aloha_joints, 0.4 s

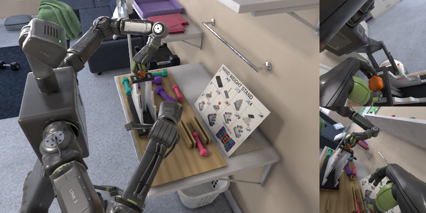R joints 97 78 -78 125 122 -41 -21, 398 -156 358, 21 42 -88, 40 79 47, 35, tips 15 22 124, 24 72 125, 6 72 125, -10 40 66, -21 39 60. L joints 114 45 -105 85 139 -113 -116, 400 247 312, 0 0 -100, 95 31 0, 38, tips 17 -21 125, 24 -73 125, 6 -73 125, -11 -43 56, -22 -42 51. Torso joints 454. Base. Camera 196 -733 953, 22 72 -66, 96 -29 -1
[1.981, 0.787, -1.826, 1.478, 2.423, -1.974, -2.027, 0.39, 0.017, -0.021, 0.125, 0.024, -0.073, 0.125, 0.006, -0.073, 0.125, -0.011, -0.043, 0.056, -0.022, -0.042, 0.051, 1.688, 1.363, -1.362, 2.185, 2.124, -0.723, -0.370, 0.37, 0.015, 0.022, 0.124, 0.024, 0.072, 0.125, 0.006, 0.072, 0.125, -0.010, 0.040, 0.066, -0.021, 0.039, 0.060, 0.454, 0.000, 0.000, 0.000]

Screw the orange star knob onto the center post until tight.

[2.081, 1.019, -1.903, 1.633, 2.470, -1.568, -1.412, 0.47, 0.015, -0.018, 0.124, 0.024, -0.077, 0.125, 0.006, -0.077, 0.125, -0.010, -0.040, 0.060, -0.021, -0.040, 0.054, 1.687, 1.364, -1.361, 2.184, 2.126, -0.723, -0.372, 0.37, 0.015, 0.022, 0.124, 0.024, 0.072, 0.125, 0.006, 0.072, 0.125, -0.010, 0.040, 0.066, -0.021, 0.039, 0.060, 0.454, 0.000, 0.000, 0.000]
